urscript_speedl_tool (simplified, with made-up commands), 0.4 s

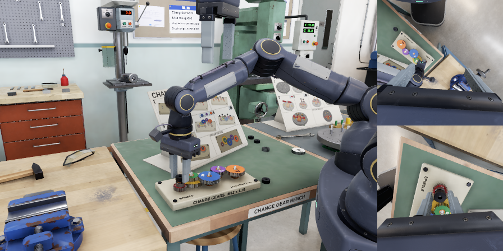R -22 380 759, 0 100 0, -77 0 63, 33. L 61 32 600, 0 100 0, -42 0 -91, 110. Base. Camera 449, 0 29 96, 100 -1 0

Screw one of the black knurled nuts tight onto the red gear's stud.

right: speedl(in_tool([0.001, 0.000, 0.000, 0.00, 0.00, -1.30]), a=5)
right: rq_move(178)
left: speedl(in_tool([0.000, 0.000, 0.000, 0.00, 0.00, 0.00]), a=5)
left: rq_move(0)
set_base([0.000, 0.000, 0.000])
